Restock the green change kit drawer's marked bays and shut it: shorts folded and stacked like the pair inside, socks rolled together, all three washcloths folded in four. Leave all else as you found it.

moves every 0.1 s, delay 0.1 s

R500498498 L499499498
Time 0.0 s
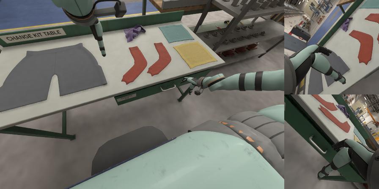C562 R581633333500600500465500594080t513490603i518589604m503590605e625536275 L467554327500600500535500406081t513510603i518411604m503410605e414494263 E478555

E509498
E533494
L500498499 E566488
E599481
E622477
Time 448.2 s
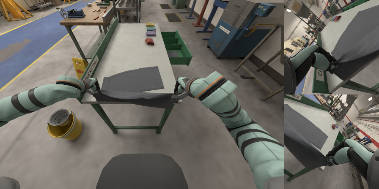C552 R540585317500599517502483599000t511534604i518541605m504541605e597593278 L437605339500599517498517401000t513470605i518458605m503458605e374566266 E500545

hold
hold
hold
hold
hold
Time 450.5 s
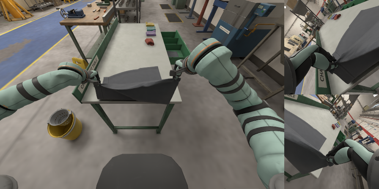C552 R540575333501599510502489599000t511534604i518541605m504541605e598576288 L437600348500599511498511401000t513470605i518458605m503458605e378564273 E500545

R499491519499500500500 L500495511
R499492519498500500500 L500495511499500500500
R499492519 L499495511498500500500
R499492519499500500500 L499495511498500500500
R499493519499500500500e483501508 L500495511499500500500
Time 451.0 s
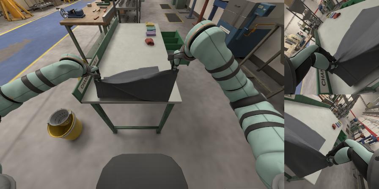C552 R539571344500600507502493600000t511534604i518541605m504541605e594572292 L436598355500600507498507400000t513470605i518458605m503458605e381563277 E500545

R499493520499500500500e482502508 L500495511499500500500
R499493520499500500500 L499496511498500500500
R499494520499500500500 L499496511
R499494520499500500500 L499496511499500500500
R499495520499500500500 L499496511498500500500
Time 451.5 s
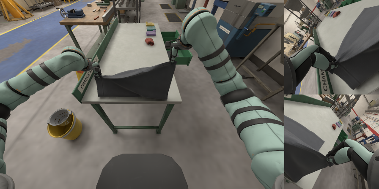C553 R539568356500600503502497600000t511534604i518541605m504541605e586571296 L436597361500600504498504400000t513470605i518458605m503458605e385563282 E500545

R500496520499500500500 L500496511
R500497520499500500500 L500497511499500500500
R499497520 L500498511
R499498520500500500500 L499498511
R499499519e483496505 L499498511
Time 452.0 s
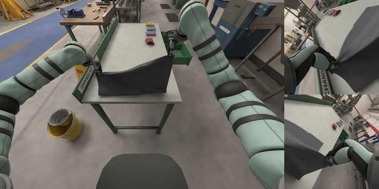C553 R538567368500600500502500600000t511534604i518541605m504541605e578566300 L436596368500600500498500400000t513470605i518458605m503458605e389563286 E500545

R499500519e483496504 L499499511
R500501519 L499500510500499501500
R500501520 L500500510
R500503520 L500500511500500500500
R499503519 L500501511
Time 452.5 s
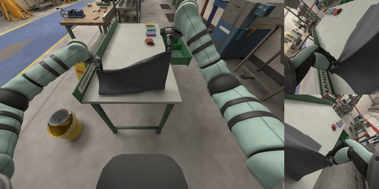C552 R538569382500600499502501600000t511534604i518541605m504541605e570561303 L435597376500600500498500400000t513470605i518458605m503458605e395563291 E500545

R499502517 L499501509
R500502513 L500500507
R501501508 L500499504
R501500504 L501499502
L501498500
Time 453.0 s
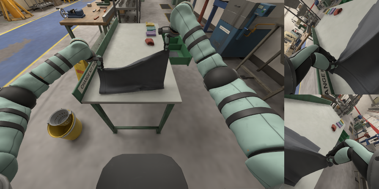C553 R537571390500600499502501600000t511534604i518541605m504541605e566556304 L435599380500600500498500400000t513470605i518458605m503458605e398564292 E500545

R501498499
hold
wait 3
R501498497
L501498498
R501499497
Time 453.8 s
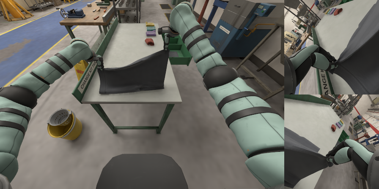C552 R537571390500600500502500600000t511534604i518541605m504541605e565556304 L435599381500600500498500400000t513470605i518458605m503458605e398564293 E500545

hold
hold
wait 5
R501498497
L501498497
R501498496 L501498496 B502500500
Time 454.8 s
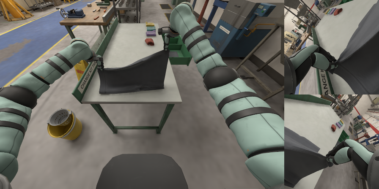C552 R538571390500600500502500600000t511534604i518541605m504541605e565556304 L435599381500600500498500400000t513470605i518458605m503458605e398564292 E500545

R502498494 L501497495 B504501500
R502499494 L501498495 B504501500
R501499494 L501499494 B505501500
R502498492 L502498492 B507501500
R502498491 L502498491 B508501500
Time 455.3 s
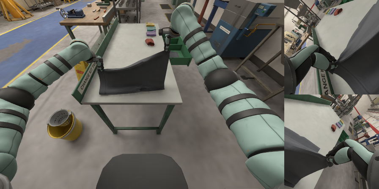C552 R538571388500600500502500600000t511534604i518541605m504541605e567558303 L435598378500600500498500400000t513470605i518458605m503458605e396564291 E500545

R502498490 L502499491 B508502500
R503498489 L502498490 B509502500
R502498488 L502497488 B510502500
R503499488 L502498488 B511502500
R503499487 L503499488 B511502500
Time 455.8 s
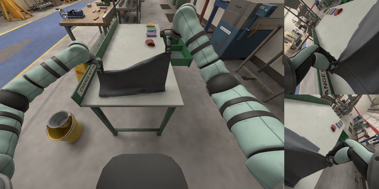C552 R539571383500600500502500600000t511534604i518541605m504541605e571562302 L436598373500600501498501400000t513470605i518458605m503458605e393564289 E500545

R503498486 L503498487 B512502500
R503498485 L503498485 B513503500
R504498485 L504498485 B514503500
R503498485 L503499485 B514503500
R503498484 L503498484 B515503500
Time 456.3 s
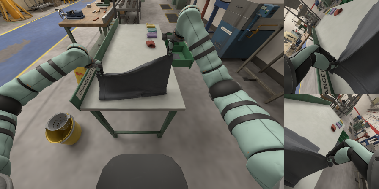C552 R540571375500600501502499600000t511534604i518541605m504541605e575567300 L437598366500600501498501400000t513470605i518458605m503458605e389564285 E500545

R504499483 L504498483 B515503500
R504499484 L504498484 B516502500
R504498483 L504498483 B516503500
R504498483 L504498483 B516503500
R503498483 L503498483 B516503499
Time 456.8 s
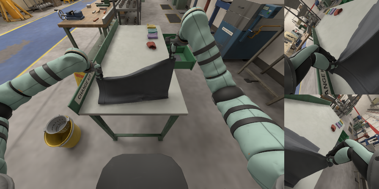C552 R542572367500600500502500600000t511534604i518541605m504541605e579572297 L439598357500600500498500400000t513470605i518458605m503458605e385563281 E500545

R503498482 L503498482 B517503500
R504499482 L503499483 B516503500
R504498483 L503499483 B516503500
R504498482 L504498483 B516503500
R504498482 L504498483 B516503500
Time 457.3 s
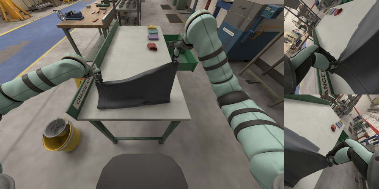C552 R543571358500600501502499600000t511534604i518541605m504541605e585574295 L440598348500600501498501400000t513470605i518458605m503458605e382562277 E500545

R504498484 L503498483 B516503500
R503498484 L503498484 B516503500
R503498484 L503498485 B515503500
R503498484e508501496 L503498484 B515503500
R504498484e507501496 L503498484 B514503500
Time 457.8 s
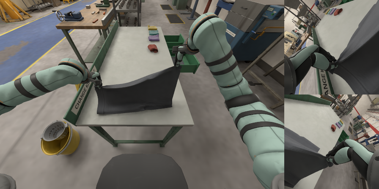C552 R545571349500600500502500600000t511534604i518541605m504541605e591574292 L442598340500600501498501400000t513470605i518458605m503458605e379561274 E500545

R503498485 L503499485 B513503500
R503498486 L503498486 B513502500
R503498487 L503498487 B513502499
R503498488 L503499488 B511502499
R503498489 L503499489 B510502500
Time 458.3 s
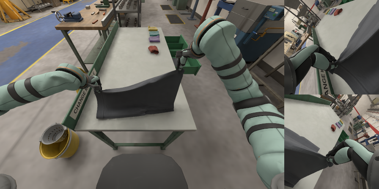C552 R546571342500600500502500600000t511534604i518541605m504541605e596573289 L443598332500600500498500400000t513470605i518458605m503458605e377559272 E500545

R502498488 L502498489 B510502500
R502498489 L502498489 B509502500
R502498492 L502498491 B508501500
R502498492 L502498492 B507501500
R502498493e501502499 L502498494 B506501500
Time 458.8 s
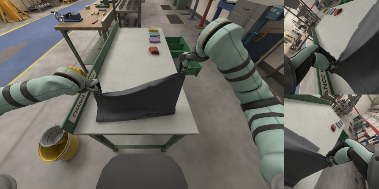C552 R547571337500600500502500600000t511534604i518541605m504541605e601571287 L444598327500600500498500400000t513470605i518458605m503458605e376558271 E500545

R501498494 L501498494 B505501500
R501499494 L500498495 B504501500
R501498495 L500498496 B503501500
hold
L501498498
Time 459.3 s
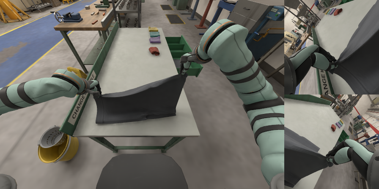C552 R547571335500600500502500600000t511534604i518541605m504541605e602570287 L444598325500600500498500400000t513470605i518458605m503458605e375558270 E500545

hold
hold
hold
R500499499
L500499499
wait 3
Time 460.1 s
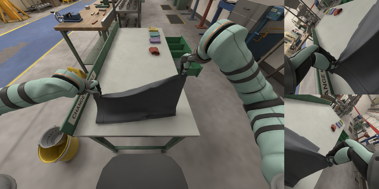C552 R547571335500600500502500600000t511534604i518541605m504541605e602570287 L444598325500600500498500400000t513470605i518458605m503458605e375558271 E500545

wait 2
R500500500 L500499500
R500501501e500500500 L500500500499500500500
R499504504499500500500e500499500 L500501501
R499506507498500500500e497503501 L499502503498500500500
R499508508498500500500 L499503504497500500500
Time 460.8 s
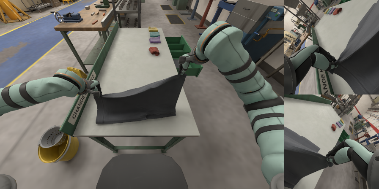C552 R547573337500600499502501600000t511534604i518541605m504541605e602570287 L444599326500600499498499400000t513470605i518458605m503458605e375558271 E500545

R499510510498500500500 L499504504497500500500
R499512511497500500500 L499505505497500500500
R498512511497500500500 L499505505497500500500
R498511510498500500500 L498504504497500500500
R498511510498500500500 L498504504497500500500
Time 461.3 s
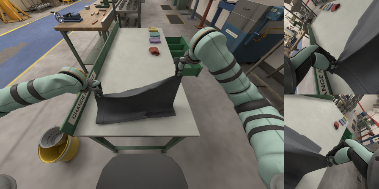C552 R546580343500600493502507600000t511534604i518541605m504541605e598575288 L443603329500600492498492400000t513470605i518458605m503458605e377560273 E500545

R499512510498500500500e487514502 L499505504496500500500
R498512510498500500500 L499505504496500500500
R498512510498500500500 L499505504497500500500
R499511510498500500500 L499505504497500500500
R499512510498500500500 L499505504497500500500
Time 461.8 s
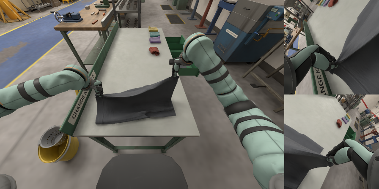C552 R545588349500599488502512599000t511534604i518541605m504541605e592580289 L443606331500599485498485401000t513470605i518458605m503458605e378561274 E500545

R498512510498500500500 L499505504497500500500
R498512510497500500500 L498505504497500500500
R499512509497500500500 L499505504497500500500
R499512509498500500500 L499505503496500500500
R499513509498500500500 L499505503496500501500
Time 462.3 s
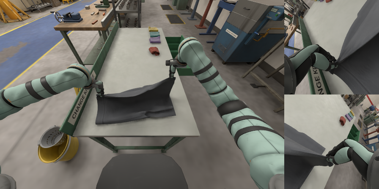C552 R544595355500598483502517598000t511534604i518541605m504541605e588583290 L442610334500598479498479402000t513470605i518458605m503458605e380563276 E500545

R498513509498500500500 L499505504497500501500
R498512509498500500500 L499505504497500500500
R498512509498500500500e488504503 L499505503497500500500
R499513509497500500500e485506502 L498506503496500500500
R499513508497500500500e486503503 L498506503496500500500i496527483
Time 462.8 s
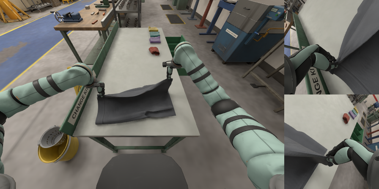C552 R543603361500597478502522597000t511534604i518541605m504541605e582585291 L441614336499596472498472404000t513470605i518458605m503458605e382565278 E500545

R499513508497500500500 L499505503496500500500
R499513508497500500500 L499505503496500500500
R498513508497500500500 L499506503496500500500
R498513509498500500500 L499506503496500500500
R499513509498500500500 L499506502496500500500
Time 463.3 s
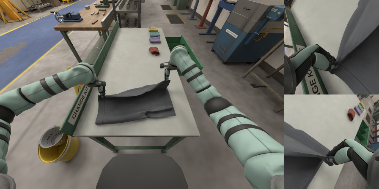C552 R542612366500596471502529596000t511534604i518541605m504541605e576585293 L440618338499593464498464407000t513470605i518458605m503458605e385567281 E500545

R499514508497500500500 L499506502496499500500i496527483
R498513507497500500500 L499506503496500500500
R499513507497500500500 L499506503496500500500
R499513507498500500500 L499506502496500500500
R499511506498500500500 L500505502497500500500
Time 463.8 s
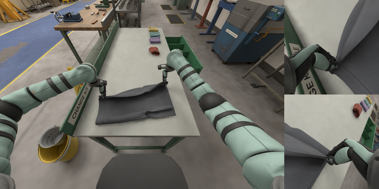C552 R541620371499594465501535594000t511534604i518541605m504541605e570582296 L439623340499590457499457410000t513470605i518459605m503458605e388569283 E500545

R499509504498500500500 L500503501498500500500
R500506502 L500501500498500500500
R500502501500500500500 L500500500
L500499499
hold
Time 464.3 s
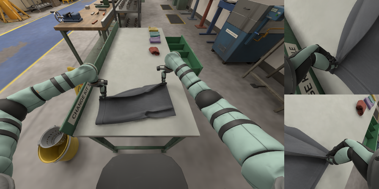C552 R541625374500593463501537593000t511534604i518541605m504541605e566579298 L439625341500588453499453412000t513470605i518459605m503458605e390570284 E500545

hold
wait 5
R501497497
R501495496 L501496498
R501491494 L501494497
R501487492499500500500 L500492496499500500500
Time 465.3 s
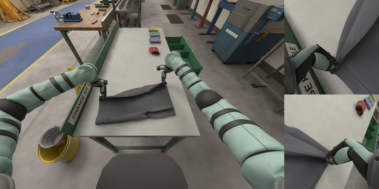C552 R541624373500593463501537593000t511534604i518541605m504541605e567580298 L439624341500588453499453412000t513470605i518459605m503458605e389570284 E500545

R502484490 L500490494
R501481488 L501489493
R501480487499500500500 L501489493
R501480487 L501488493499500501500
R502481487499500500500 L501488493
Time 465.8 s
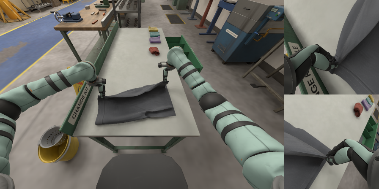C552 R541615368500592462501538592000t511534604i518541605m504541605e570581297 L439619338499588452499452412000t513470605i518459605m503458605e388567284 E500545

R502481486 L501489492499500500500
R501481486498500500500 L501489492
R501481486 L501489492
R501481485 L501489492499500500500
R501482485499500500500 L501489492
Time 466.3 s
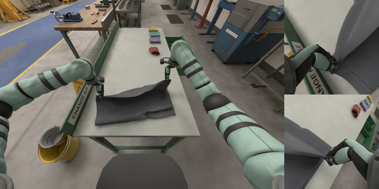C552 R542605360500592460501540592000t511534604i518541605m504541605e574582295 L440614334499587452499452413000t513470605i518459605m503458605e386563283 E500545

R501483485 L501490491
R502483485 L500491491499500500500
R502484484498500500500e513490501 L501491491
R502484484e518484501 L501491492
R502484484e520481501 L501491491
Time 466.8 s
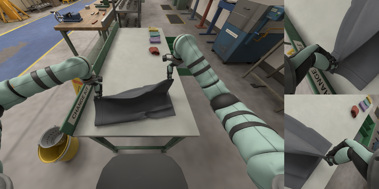C552 R542597352500591459502541591000t511535604i518541605m504541605e580579295 L440609330499587451499451413000t513470605i518459605m503458605e384559281 E500545

R501484484e519480500 L501491490499500500500
R501485483498500501500 L501491490
R502484483 L501491490
R502484483 L502491490
R501484483498500500500e515478498 L501491490
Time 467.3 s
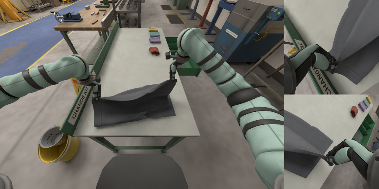C552 R542589344499591458501542591000t511535604i518541605m504541605e591570294 L440605325499587450499450413000t513470605i518459605m503458605e382556280 E500545

R501484482 L501491489
R502484481 L501491489
R502485481499500500500 L501492489
R501485481498500500500 L502492488
R501485480 L502493488
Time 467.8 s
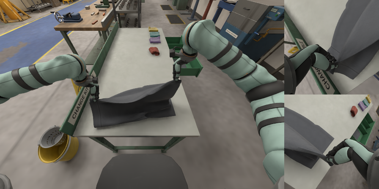C552 R543581334500590456501544590000t511535604i518541605m504541605e599559292 L441602319499587450499450413000t513470605i518459605m503458605e380553278 E500545

R502486480 L501494489
R502488480499500500500 L501494488
R501489480498500500500e507491496 L501494488
R501491480 L501496488
R501492480 L500497489
